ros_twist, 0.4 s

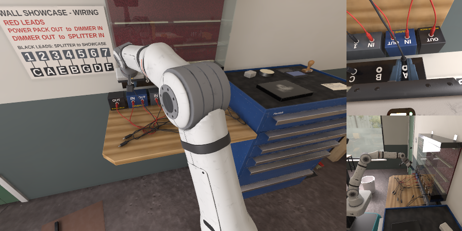R 714 259 163, 63 9 -77, -13 99 1, 12. Base. Camera 11 140 480, 80 -9 -59, -11 -99 0

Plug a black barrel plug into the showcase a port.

twist: {linear: {x: 0.030, y: 0.005, z: 0.005}, angular: {x: -0.01, y: -0.07, z: -0.02}}
gripper: {position: 0.000}
cmd_vel: {linear: {x: 0.000, y: 0.000}, angular: {z: 0.000}}
